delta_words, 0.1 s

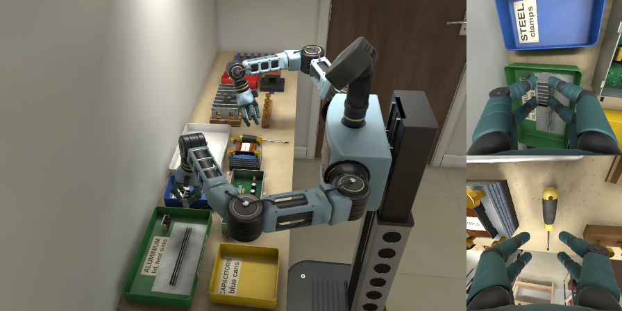R 39 953 1387, 29 94 -18, 15 14 98, 42, tips 19 -29 131, 19 30 132, -19 29 131, -19 -29 131. L -194 940 941, -19 98 4, 97 19 -15, 10, tips 19 12 129, 19 -15 130, -19 -15 130, -19 12 130. Base. Camera 1069, -3 64 77, 100 5 0

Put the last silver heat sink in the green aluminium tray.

R right 0 tipaway 0 open 1t500500500i500500500m500501500r500500500 L left 61 down 2 near 62 tipaway 0 close 10t500465472i500551444m500551445r500451447 B500500500
